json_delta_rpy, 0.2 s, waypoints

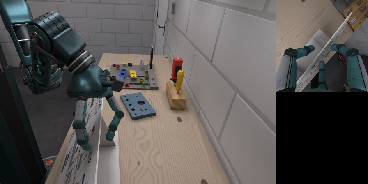R 433 -420 244, 8 -43 -90, -95 -29 6, 56, tips 0 -34 152, 32 18 153, -34 19 152. Base. Camera 514 -732 547, 4 86 -51, 100 -2 4

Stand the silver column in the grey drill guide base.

{"arm": {"position": {"x": 0.1, "y": -0.2, "z": 0.1}, "grip": 0.35, "thumb": {"thumb_x": 0.0, "thumb_y": -0.6, "thumb_z": -0.7}, "index": {"index_x": -2.9, "index_y": -1.4, "index_z": 0.0}, "middle": {"middle_x": 4.0, "middle_y": -2.0, "middle_z": 0.0}}}
